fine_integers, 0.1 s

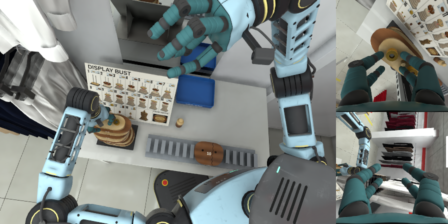R 365 143 767, -12 96 -26, -2 26 97, 44, tips 19 -30 131, 19 30 131, -19 30 131, -19 -30 131. L 469 333 270, 0 0 -100, 24 -97 0, 33, tips 19 24 131, 19 -24 131, -19 -24 131, -19 24 131. Base. Camera 203 227 1006, 28 -20 -94, -35 -93 9
36479,14272,76658,1276,-24226,-18641,4417,1856,-3046,13125,1857,2991,13123,-1857,2982,13083,-1857,-2989,13093,46867,33319,27029,-31132,-3853,24,3269,1882,2449,13138,1857,-2440,13117,-1857,-2417,13119,-1857,2414,13131,0,0,0

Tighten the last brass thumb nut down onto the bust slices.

36521,14188,76655,1277,-24219,-18650,4498,1856,-3043,13129,1857,3038,13124,-1857,3032,13076,-1857,-3049,13074,46893,33266,27027,-31128,-3817,34,2998,1881,2110,13124,1857,-2194,13114,-1857,-2165,13121,-1857,2114,13133,-2,5,-2
